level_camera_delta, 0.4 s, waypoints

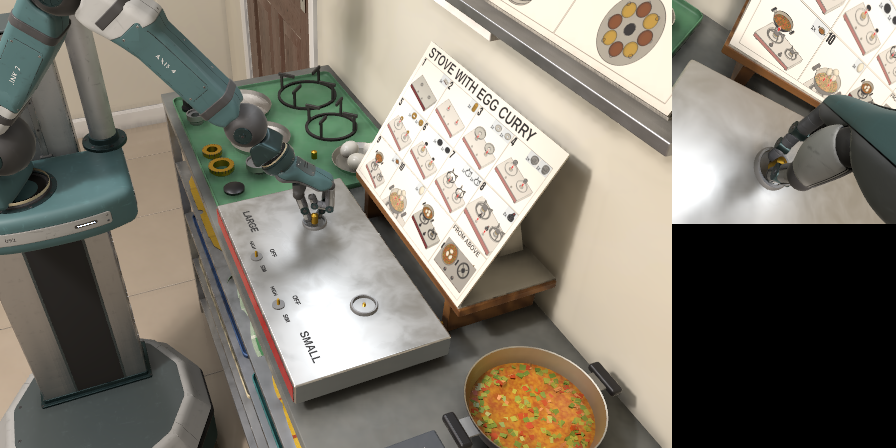R -39 804 1014, 1 100 0, 100 -1 -3, 0, tips 12 35 125, 21 54 126, 6 45 70. Base. Camera 887, 0 63 77, 100 0 0

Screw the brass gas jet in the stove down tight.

R500501500t509518493i498487494m500500499 B500500500
